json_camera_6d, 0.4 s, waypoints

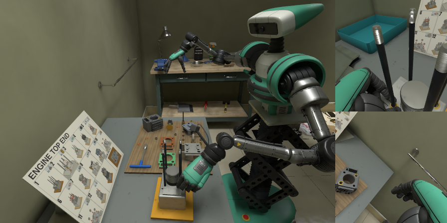R 50 -255 1233, 4 90 44, -99 9 -10, 96, tips 15 -12 123, 21 106 124, 4 106 125, -13 107 122, -28 104 102. L 48 258 699, -34 67 66, 59 -39 71, 0, tips 16 -36 125, 16 -58 127, 6 -44 69, -10 -41 61, -21 -40 55. Base. Camera 646, -4 -90 -44
{"right": {"position": [0.050, -0.255, 1.233], "rotation": [0.129, 0.431, -0.893, -0.991, 0.088, -0.101], "gripper": 0.096, "thumb": [0.015, -0.012, 0.123], "index": [0.021, 0.106, 0.124], "middle": [0.004, 0.106, 0.125], "ring": [-0.013, 0.107, 0.122], "little": [-0.028, 0.104, 0.102]}, "left": {"position": [0.048, 0.258, 0.699], "rotation": [-0.732, -0.630, 0.260, 0.588, -0.391, 0.708], "gripper": 0.000, "thumb": [0.016, -0.036, 0.125], "index": [0.016, -0.058, 0.127], "middle": [0.006, -0.044, 0.069], "ring": [-0.010, -0.041, 0.061], "little": [-0.021, -0.040, 0.055]}, "base": [0.000, 0.000, 0.000]}

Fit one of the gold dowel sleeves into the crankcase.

{"right": {"position": [0.050, -0.255, 1.233], "rotation": [0.129, 0.431, -0.893, -0.991, 0.088, -0.101], "gripper": 0.096, "thumb": [0.015, -0.012, 0.123], "index": [0.021, 0.106, 0.124], "middle": [0.004, 0.106, 0.125], "ring": [-0.013, 0.107, 0.122], "little": [-0.028, 0.104, 0.102]}, "left": {"position": [0.049, 0.258, 0.699], "rotation": [-0.736, -0.626, 0.259, 0.586, -0.397, 0.706], "gripper": 0.003, "thumb": [0.016, -0.033, 0.125], "index": [0.015, -0.061, 0.127], "middle": [0.006, -0.044, 0.069], "ring": [-0.010, -0.041, 0.061], "little": [-0.021, -0.040, 0.056]}, "base": [0.000, 0.000, 0.000]}
